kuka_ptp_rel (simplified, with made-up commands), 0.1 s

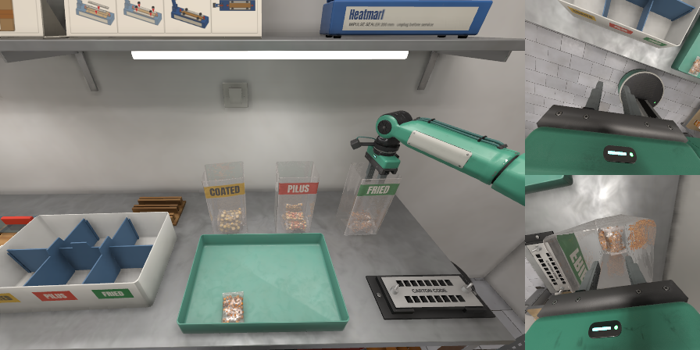R joints 92 58 -89 77 91 -93 -65, 658 -471 1006, 0 0 -100, 99 -10 0, 48. L joints 134 102 -100 133 102 -113 35, 329 470 1126, 15 0 -99, 2 -100 0, 36. Torso joints 630. Base. Head -9 34. Camera 141 -13 1439, 81 -12 -57, -15 -99 0

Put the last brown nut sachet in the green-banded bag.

R: PTP_REL {A1 1.38, A2 -0.27, A3 0.83, A4 -0.44, A5 0.26, A6 -2.10, A7 -0.12}
